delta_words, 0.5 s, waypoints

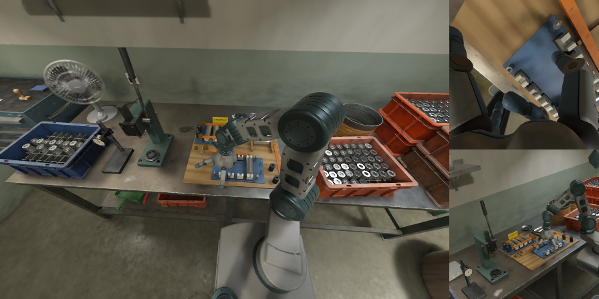R -9 643 398, -8 100 3, 100 9 -4, 84, tips 0 -126 135, 80 0 159, 0 -24 99, -82 0 159. Base. Head 4 50. Camera 1543, 0 77 64, 100 0 0

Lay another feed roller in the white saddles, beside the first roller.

R right 90 up 20 away 90 tipaway 2 ccw 32 tipright 2 close 1t500500500i504500498m500500501r497500498 B500500500
